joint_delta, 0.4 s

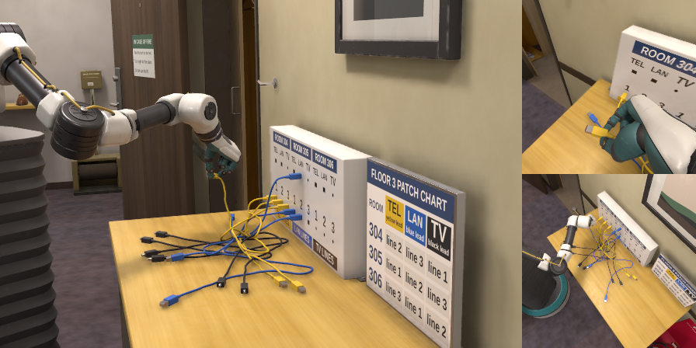R joints -2 58 106 62 -59 41, 456 -408 144, 2 46 -89, 95 -29 -13, 2, tips 14 36 124, 16 59 125, 7 45 63, -10 43 56, -22 42 51. Torso joints 444. Base. Camera -727 -1791 496, 68 70 -19, 71 -70 -2

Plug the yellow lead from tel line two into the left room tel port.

R511399557270453714498t504529487i505469484r500500500l501499501 B500500500
